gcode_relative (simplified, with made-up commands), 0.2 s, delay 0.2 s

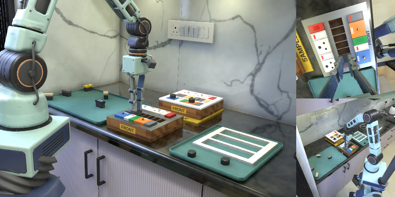R 354 -245 74, -1 1 -100, -89 45 1, 14. Base. Camera -719 -489 421, 94 18 -28, 19 -98 3

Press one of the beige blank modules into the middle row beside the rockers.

G91 G1 X35.5 Y30.2 Z12.7 A-0.1 B-0.2 C5.9 S55.8
